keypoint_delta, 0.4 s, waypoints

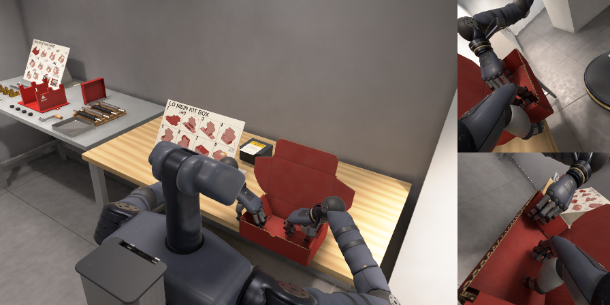R 261 878 953, 10 98 15, -79 -1 61, 41, tips 15 19 125, 21 75 125, 4 74 125, -12 75 121, -27 77 110. L 86 864 996, -3 100 3, -83 -4 55, 49, tips 15 -23 124, 21 -89 126, 4 -86 125, -13 -79 121, -28 -90 109. Base. Camera 1696, 1 50 87, 100 -2 0

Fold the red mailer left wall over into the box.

R502511500506499494499501500t501497500i500497500m500500500r500500500l500500500 L505504499492497503484503508t500497500i500499500r500500501l500500500 B500500500
